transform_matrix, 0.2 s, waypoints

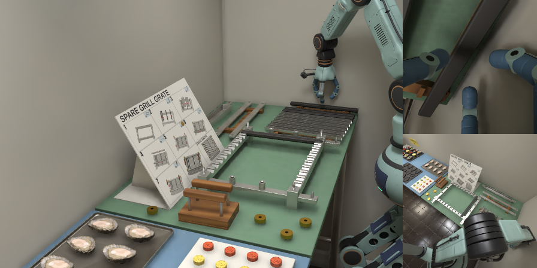R 192 -442 68, -5 -14 -99, -32 -93 15, 46, tips 0 -31 146, 26 16 146, -27 15 146. Base. Camera 424 1450 664, 15 -91 -38, -99 -15 -4
matrix: 0.945 -0.323 -0.054 0.192 -0.328 -0.934 -0.141 -0.442 -0.005 0.151 -0.989 0.068; gripper: 0.046; thumb: 0.000 -0.031 0.146; index: 0.026 0.016 0.146; middle: -0.027 0.015 0.146
base: 0.000 0.000 0.000

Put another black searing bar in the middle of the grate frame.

matrix: 0.945 -0.323 -0.054 0.193 -0.328 -0.934 -0.141 -0.443 -0.005 0.151 -0.989 0.051; gripper: 0.043; thumb: 0.000 -0.032 0.146; middle: -0.026 0.015 0.146
